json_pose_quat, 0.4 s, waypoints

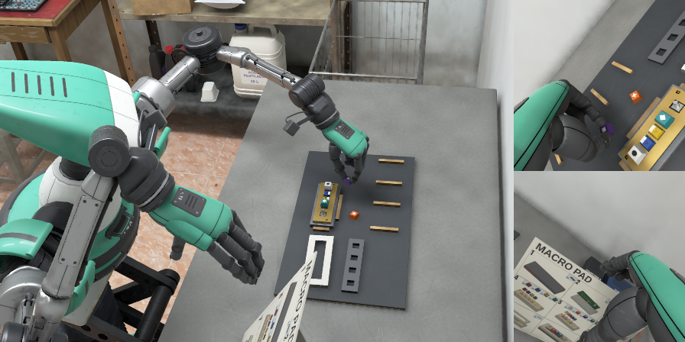R 469 -279 387, 0 0 -100, 100 0 0, 96, tips 15 -12 123, 21 106 124, 4 106 125, -13 107 122, -28 104 102. L 571 276 66, 1 0 -100, -94 33 -1, 1, tips 15 -35 124, 16 -58 125, 7 -44 63, -10 -41 57, -22 -41 52. Base. Camera 743 -859 1077, -25 72 -65, 97 24 -10
{"right": {"position": [0.469, -0.279, 0.387], "rotation": [0.001, -0.707, -0.707, 0.000], "gripper": 0.096, "thumb": [0.015, -0.012, 0.123], "index": [0.021, 0.106, 0.124], "middle": [0.004, 0.106, 0.125], "ring": [-0.013, 0.107, 0.122], "little": [-0.028, 0.104, 0.102]}, "left": {"position": [0.571, 0.276, 0.066], "rotation": [0.004, -0.578, 0.816, -0.001], "gripper": 0.001, "thumb": [0.015, -0.035, 0.124], "index": [0.016, -0.058, 0.125], "middle": [0.007, -0.044, 0.063], "ring": [-0.010, -0.041, 0.057], "little": [-0.022, -0.041, 0.052]}, "base": [0.000, 0.000, 0.000]}

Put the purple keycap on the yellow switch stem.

{"right": {"rotation": [0.000, -0.707, -0.707, 0.000]}, "left": {"position": [0.530, 0.235, 0.067], "rotation": [0.004, -0.714, 0.701, -0.001], "gripper": 0.000, "thumb": [0.017, -0.046, 0.120], "index": [0.018, -0.046, 0.121], "middle": [0.007, -0.045, 0.063], "ring": [-0.010, -0.043, 0.056], "little": [-0.021, -0.041, 0.051]}}
